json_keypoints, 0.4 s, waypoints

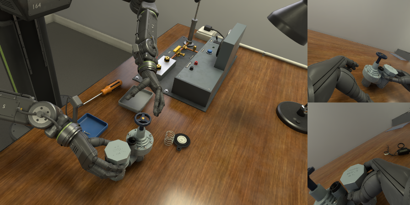R 654 -312 80, 68 61 -41, 66 -75 0, 53, tips 12 9 105, 17 74 105, 3 74 105, -11 67 102, -23 69 92. L 615 -137 107, -2 -88 -47, -100 2 0, 81, tips 13 10 103, 18 -89 104, 3 -90 105, -11 -90 102, -24 -88 86. Camera 840 -581 566, -29 69 -67, 87 49 12
{"right": {"points": [572.2, -384.8, 128.8, 630.1, -285.0, 79.7, 678.2, -339.3, 79.7], "thumb": [12.1, 8.9, 104.7], "index": [17.0, 73.8, 105.4], "middle": [3.0, 74.4, 105.3], "ring": [-10.7, 67.5, 101.7], "little": [-22.9, 69.1, 92.0]}, "left": {"points": [617.3, -31.5, 163.4, 564.8, -136.3, 106.9, 665.4, -138.4, 106.9], "thumb": [12.6, 10.3, 103.3], "index": [17.7, -89.0, 104.3], "middle": [3.3, -89.5, 105.3], "ring": [-10.5, -90.1, 102.1], "little": [-23.7, -87.9, 85.7]}}

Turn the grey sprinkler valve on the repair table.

{"right": {"points": [600.5, -393.4, 129.5, 627.0, -283.1, 80.5, 678.7, -311.3, 80.4], "thumb": [15.7, 45.3, 94.5], "index": [16.8, 51.1, 102.5], "middle": [3.4, 61.4, 103.5], "ring": [-10.4, 63.7, 101.2]}, "left": {"points": [617.2, -31.4, 163.5, 564.7, -136.2, 107.0, 665.3, -138.3, 107.0]}}
